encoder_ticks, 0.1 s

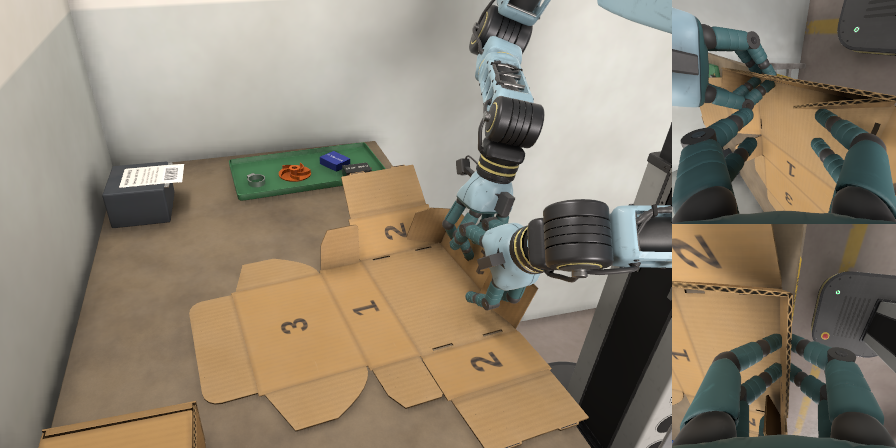R joints 11 29 -69 109 10 -80 -116, 292 -61 36, 21 3 -98, -97 -12 -21, 0, tips 19 -7 128, 19 6 127, -19 5 128, -19 -8 128. L joints -15 14 -19 105 50 -67 -72, 328 33 74, 9 -70 -71, -9 70 -71, 64, tips 19 40 131, 19 -40 131, -19 -39 131, -19 40 131. Torso joints 818. Base. Camera 666 579 554, -19 -81 -55, -97 23 -1
2173,2374,1261,3289,2156,1134,723,0,19,-7,128,19,6,127,-19,5,128,-19,-8,128,1875,2207,1834,3239,2619,1286,1228,64,19,40,131,19,-40,131,-19,-39,131,-19,40,131,818,0,0,2048

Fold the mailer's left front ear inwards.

2175,2374,1261,3288,2158,1133,720,0,19,3,122,19,-16,114,-19,-16,115,-19,17,113,1864,2204,1828,3241,2612,1296,1228,63,19,39,131,19,-40,131,-19,-40,131,-19,39,131,818,0,0,2048
